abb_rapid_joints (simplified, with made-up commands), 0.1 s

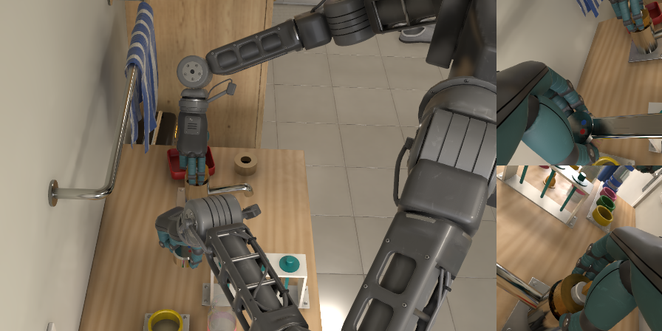R joints 58 14 -82 44 108 -66 -96, 551 -58 111, 0 0 -100, -38 93 0, 44, tips 16 17 124, 24 77 125, 6 77 125, -10 40 64. L joints -1 57 -26 123 39 -54 16, 430 236 207, 0 0 -100, -88 47 0, 36, tips 17 -20 124, 24 -71 125, 6 -70 125, -10 -43 56. Torso joints 701. Base. Camera 59 919 1155, 26 -68 -68, -91 -40 5
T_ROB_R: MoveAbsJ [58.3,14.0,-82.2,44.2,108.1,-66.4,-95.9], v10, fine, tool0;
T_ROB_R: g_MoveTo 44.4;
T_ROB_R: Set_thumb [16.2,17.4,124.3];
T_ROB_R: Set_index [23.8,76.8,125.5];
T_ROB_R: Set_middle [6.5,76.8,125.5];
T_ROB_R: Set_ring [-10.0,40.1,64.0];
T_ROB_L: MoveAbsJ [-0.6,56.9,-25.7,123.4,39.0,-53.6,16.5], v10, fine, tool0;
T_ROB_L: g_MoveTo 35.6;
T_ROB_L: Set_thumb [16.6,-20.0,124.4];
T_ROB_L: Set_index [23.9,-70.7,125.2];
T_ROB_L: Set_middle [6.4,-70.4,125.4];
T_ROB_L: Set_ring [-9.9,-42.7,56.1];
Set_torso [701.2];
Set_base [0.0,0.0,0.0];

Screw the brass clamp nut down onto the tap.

T_ROB_R: MoveAbsJ [58.3,14.0,-82.2,44.2,108.0,-66.3,-95.7], v10, fine, tool0;
T_ROB_R: g_MoveTo 28.7;
T_ROB_R: Set_thumb [15.9,38.7,119.6];
T_ROB_R: Set_index [22.5,66.0,123.2];
T_ROB_R: Set_middle [6.4,65.1,122.5];
T_ROB_R: Set_ring [-10.0,40.1,61.1];
T_ROB_L: MoveAbsJ [-0.5,57.0,-25.7,123.4,39.1,-53.6,16.4], v10, fine, tool0;
T_ROB_L: g_MoveTo 20.5;
T_ROB_L: Set_thumb [18.9,-54.9,112.4];
T_ROB_L: Set_index [21.8,-52.5,119.3];
T_ROB_L: Set_middle [6.6,-54.3,119.5];
T_ROB_L: Set_ring [-9.8,-42.0,55.7];
Set_base [-0.1,0.2,0.0];
